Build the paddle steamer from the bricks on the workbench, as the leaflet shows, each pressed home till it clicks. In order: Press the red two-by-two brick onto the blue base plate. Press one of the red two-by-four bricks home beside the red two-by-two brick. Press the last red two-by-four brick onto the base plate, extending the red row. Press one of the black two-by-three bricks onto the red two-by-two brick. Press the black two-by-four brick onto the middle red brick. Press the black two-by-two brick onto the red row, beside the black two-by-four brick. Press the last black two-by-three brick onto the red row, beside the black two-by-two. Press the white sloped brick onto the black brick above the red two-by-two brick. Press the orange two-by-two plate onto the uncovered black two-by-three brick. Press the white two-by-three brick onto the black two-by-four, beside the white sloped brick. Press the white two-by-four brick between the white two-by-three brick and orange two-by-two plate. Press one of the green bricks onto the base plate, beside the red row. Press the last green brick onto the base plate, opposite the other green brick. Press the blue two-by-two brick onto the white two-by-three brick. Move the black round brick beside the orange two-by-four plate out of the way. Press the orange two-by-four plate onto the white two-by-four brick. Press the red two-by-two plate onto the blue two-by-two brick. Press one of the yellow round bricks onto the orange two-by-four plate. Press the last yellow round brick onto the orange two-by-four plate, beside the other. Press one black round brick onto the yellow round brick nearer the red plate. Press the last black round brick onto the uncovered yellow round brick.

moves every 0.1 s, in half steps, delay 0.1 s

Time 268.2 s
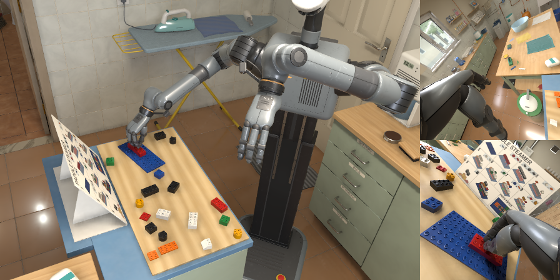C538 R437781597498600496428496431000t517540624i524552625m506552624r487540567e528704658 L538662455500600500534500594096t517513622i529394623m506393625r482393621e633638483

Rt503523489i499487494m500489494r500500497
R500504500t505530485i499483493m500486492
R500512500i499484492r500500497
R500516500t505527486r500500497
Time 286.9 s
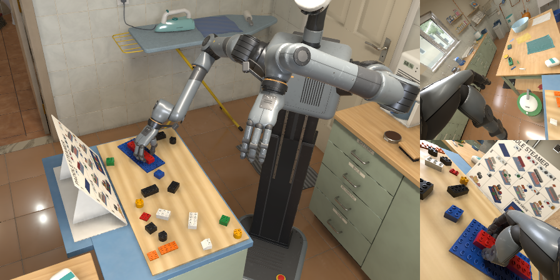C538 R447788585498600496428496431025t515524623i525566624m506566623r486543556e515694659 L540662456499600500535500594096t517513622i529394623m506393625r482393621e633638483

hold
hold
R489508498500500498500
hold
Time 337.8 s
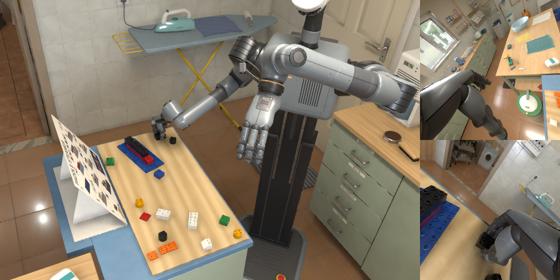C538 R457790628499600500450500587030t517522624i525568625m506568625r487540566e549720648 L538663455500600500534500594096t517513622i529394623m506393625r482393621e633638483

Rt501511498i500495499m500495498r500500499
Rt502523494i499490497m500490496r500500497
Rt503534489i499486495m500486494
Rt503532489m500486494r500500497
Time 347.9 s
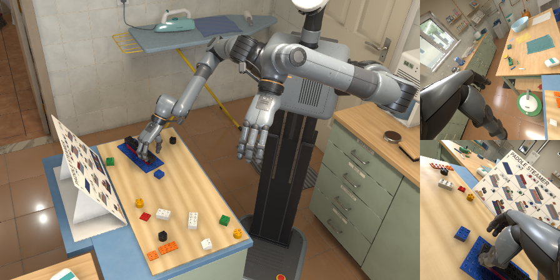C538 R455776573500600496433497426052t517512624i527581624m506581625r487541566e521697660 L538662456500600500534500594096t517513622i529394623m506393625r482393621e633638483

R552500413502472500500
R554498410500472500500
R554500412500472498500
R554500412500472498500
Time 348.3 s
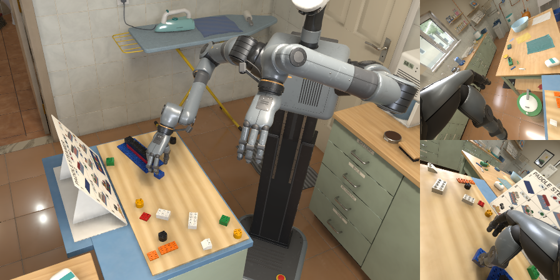C538 R466776554500600497449498414052t517512624i527581624m506581625r487541566e514702654 L538663455500600500534500594096t517513622i529394623m506393625r482393621e633638483

R554498412500474500500
R554498412500474500500
R554498412500472500500
R554500412500472500500
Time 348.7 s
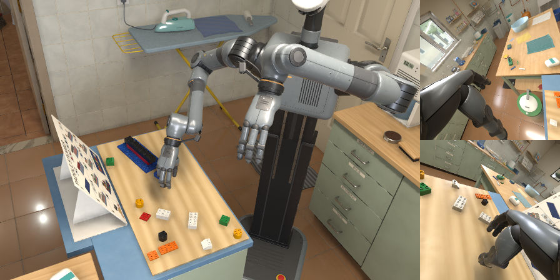C538 R478776535501600498467498406052t517512624i527581624m506581625r487541566e504708644 L538662456500600500534500594096t517513622i529394623m506393625r482393621e633638483

R554500412500472500500
R554498412500472500500
R554498412500472500500
R554500412500474500500
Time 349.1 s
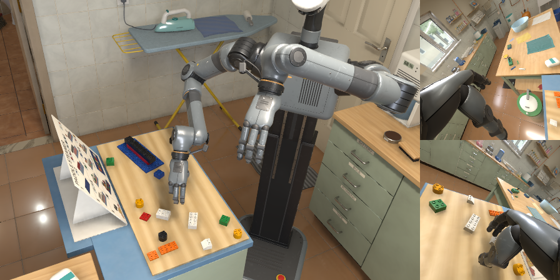C538 R490776516501600499488499401052t517512624i527581624m506581625r487541566e495714629 L538663455500600500534500594096t517513622i529394623m506393625r482393621e633638483

R556498412500474498500
R556498412500472498500
R554498412500472500500
R553498416500474500500
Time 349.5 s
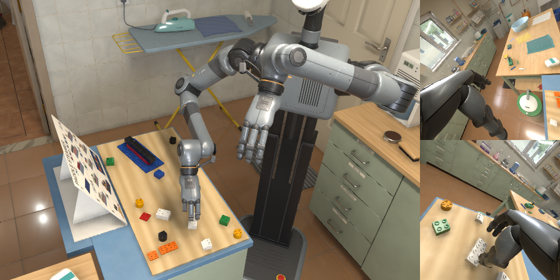C538 R501776497501600500508500400052t517512624i527581624m506581625r487541566e491719609 L538663455500600500534500594096t517513622i529394623m506393625r482393621e633638483

R550500421498476500500
R543504433498480500500
R533510448500484500500
R523522464500488500500
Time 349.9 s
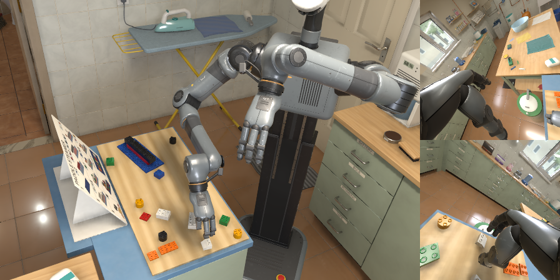C538 R512777480501600500525500403052t517512624i527581624m506581625r487541566e490721591 L538663455500600500534500594096t517513622i529394623m506393625r482393621e633638483

R515530476498492500500
R508524488
R503516497
hold
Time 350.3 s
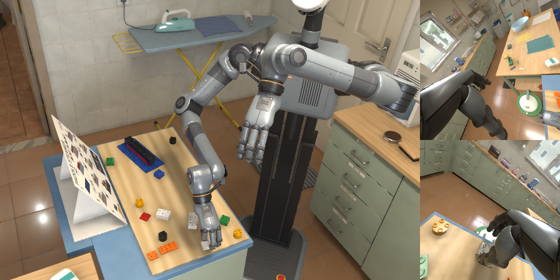C538 R516782474501600500532500405052t517512624i527581624m506581625r487541566e493723583 L538663455500600500534500594096t517513622i529394623m506393625r482393621e633638483

hold
hold
Re509510502
Re532530505
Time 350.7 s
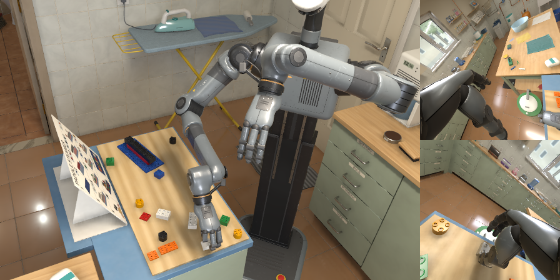C538 R516783474500600500532500405052t517512624i527581624m506581625r487541566e493723584 L538663455500600500534500594096t517513622i529394623m506393625r482393621e633638483

R502500500e555544506
R502498498e566546504
R500498498e572542500
R500498500e575538496
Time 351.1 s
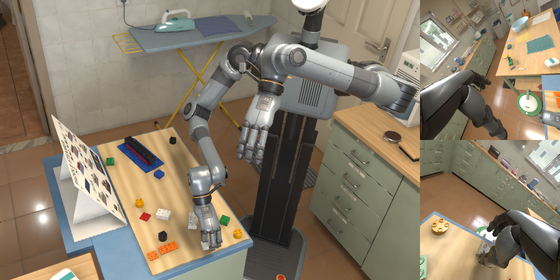C538 R516783474501600500531500405052t517512624i527581624m506581625r487541566e503731585 L538663455500600500534500594096t517513622i529394623m506393625r482393621e632638483

R500498500e576532491
Re579528487
R500500498e578522483
Re556512485
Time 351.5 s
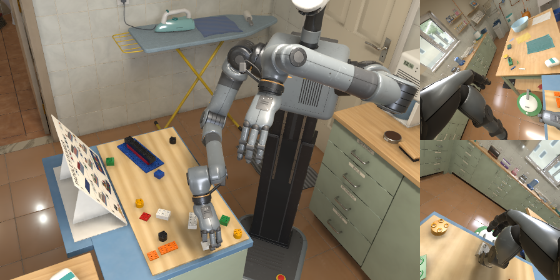C538 R515783474501600500531500405052t517512624i527581624m506581625r487541566e519738583 L538663455500600500534500594096t517513622i529394623m506393625r482393621e632638483

R500500500
hold
hold
hold
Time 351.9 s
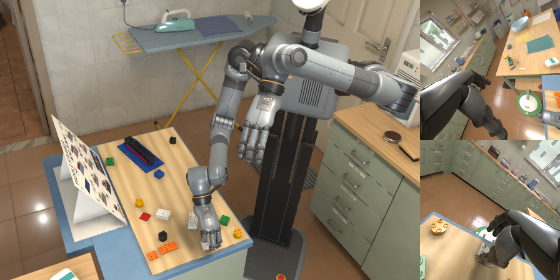C538 R516783474501600500531500405052t517512624i527581624m506581625r487541566e526740581 L538663455500600500534500594096t517513622i529394623m506393625r482393621e633638483

R495508503
R491520504498502500500e486498511
R489530507498504500500e479498515
R489534507e484498510
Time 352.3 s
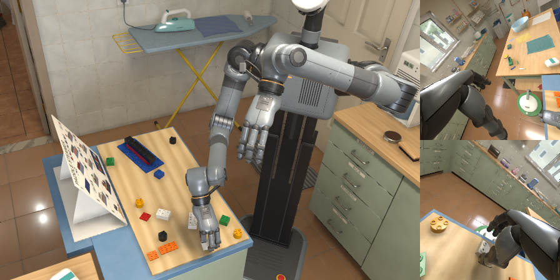C538 R514785474500600500531500405052t517512624i527581624m506581625r487541566e525739582 L538663455500600500534500594096t517513622i529394623m506393625r482393621e633638483

R493530504500502500500
R498518500
R502508498
hold
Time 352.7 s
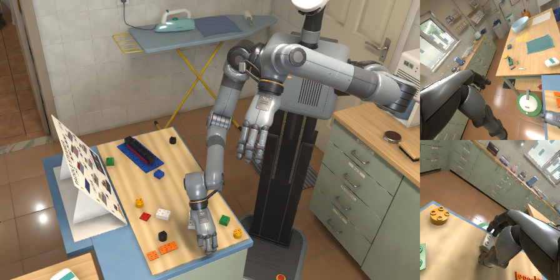C538 R513791475500600500529500404052t517512624i527581624m506581625r487541566e523739583 L538663455500600500534500594096t517513622i529394623m506393625r482393621e633638483

hold
hold
Rt500503500i500497500m500497500
Rt500505500i500495500m500495500
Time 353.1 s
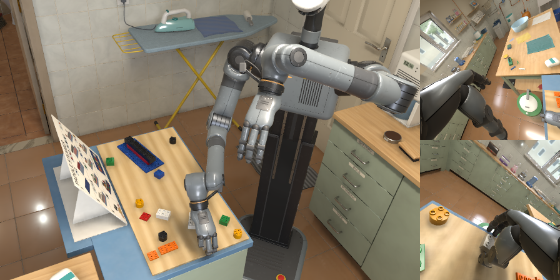C538 R513791475500600500529500404052t517512624i527581624m506581625r487541566e523739583 L538663455500600500534500594096t517513622i529394623m506393625r482393621e633638483

Rt500505500m500495500
Rt500504500i500495500m500495500
Rt500504500i500496500m500495500
Rt500504500i500496500m500495500
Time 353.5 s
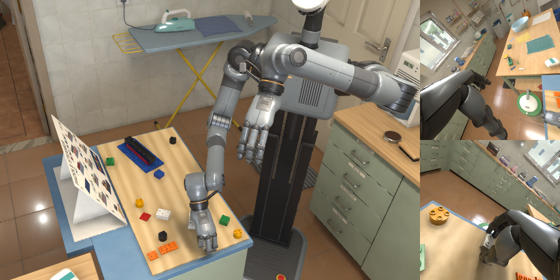C538 R513791475500600500529500404041t517518624i526575624m506574625r487541566e523739583 L538663455500600500534500594096t517513622i529394623m506393625r482393621e633638483

Rt500504500i500496500m500495500
Rt500504500i500496500m500495500
Rt500504500i500496500m500495500
Rt500505500i500496501m500495500
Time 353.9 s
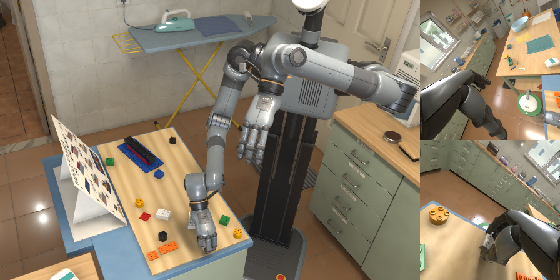C538 R513791475500600500529500404031t517522624i526570624m506568625r487541566e523739583 L538663455500600500534500594096t517513622i529394623m506393625r482393621e633638483

Rt500500499m500500499
Ri500495500m500500499
Rt501513497i500495498m500493497r500500499
Rt502526493i499490496m500487496r500500497
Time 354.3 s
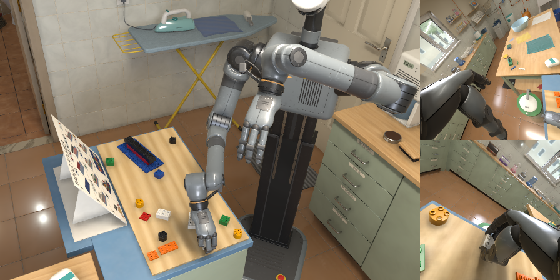C538 R513791475500600500529500404030t517521623i525567625m506568624r487541566e523739583 L538663455500600500534500594096t517513622i529394623m506393625r482393621e633638483

Rt504535488i499486495m500484494
R500498502r500500497
R500490502t504532489r500500497
R498480502m500484493
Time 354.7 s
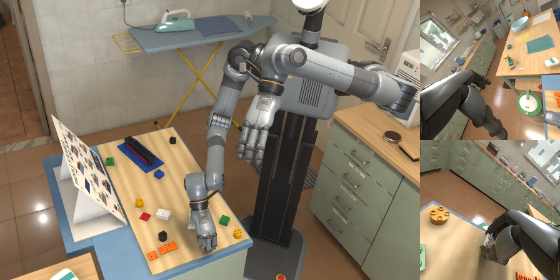C538 R513791475500600500529500404026t517525623i525567624m506567624r487541563e523739583 L538663455500600500534500594096t517513622i529394623m506393625r482393621e633638483

R492462512500502500500r500500497
R483446524500506500500
R469440546500512500500r500500497
R457442567500516500500
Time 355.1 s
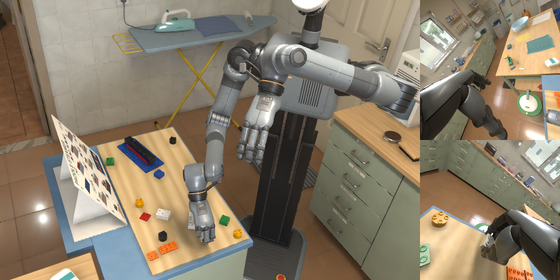C538 R510782479500600499526499404026t517525623i525567624m506566624r487541560e523739586 L538663455500600500534500594096t517513622i529394623m506393625r482393621e633638483

R448456581502518498500
R441474587502520498500r500501498
R440490589502522500500
R440500589502522500500e520494569
